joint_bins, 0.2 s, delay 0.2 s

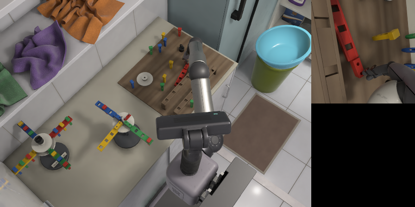R joints 125 37 -33 60 18 -42 -87, 433 -585 844, -34 -42 -84, 83 29 -48, 81, tips 13 -11 103, 20 89 104, 5 90 105, -8 34 55. Torso joints 701. Base. Camera -106 313 2282, 33 -34 -88, -77 -64 -4

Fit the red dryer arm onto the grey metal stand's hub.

121 131 131 115 128 122 130 255 128 128 128 128 128 128 128 128 128 128 128 128 128 128 128 128
